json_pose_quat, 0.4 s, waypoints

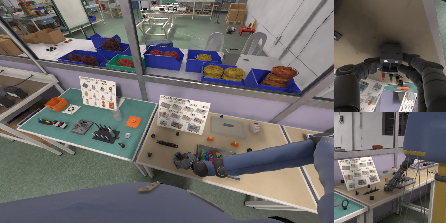R 418 -13 33, 38 43 -82, -75 66 0, 36, tips 0 -29 176, 15 29 178, -15 29 178. Base. Camera 130 11 906, 62 16 -77, 24 -97 0
{"arm": {"position": [0.418, -0.013, 0.033], "rotation": [0.274, -0.393, 0.869, 0.124], "gripper": 0.036, "thumb": [0.000, -0.029, 0.176], "index": [0.015, 0.029, 0.178], "middle": [-0.015, 0.029, 0.178]}, "base": [0.000, 0.000, 0.000]}

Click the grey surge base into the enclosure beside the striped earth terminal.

{"arm": {"position": [0.418, -0.013, 0.032], "rotation": [0.277, -0.394, 0.867, 0.127], "gripper": 0.021, "thumb": [0.000, -0.003, 0.166], "index": [0.015, 0.008, 0.171], "middle": [-0.015, 0.009, 0.172]}}
